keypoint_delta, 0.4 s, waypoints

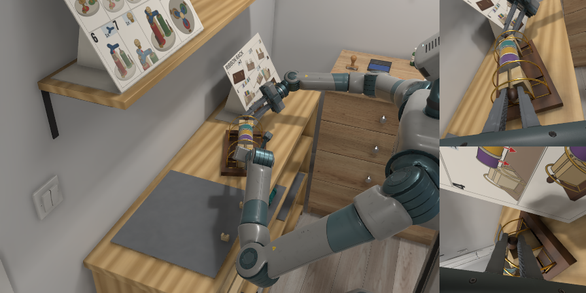R 117 987 1618, -76 41 -51, 49 87 -4, 21. L 95 988 1353, -14 55 83, 94 34 -7, 21. Base. Camera 1894, 0 57 82, 100 0 0

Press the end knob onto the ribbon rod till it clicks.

R498501507513518494493481496 L500500494480492502519506499 B500500500
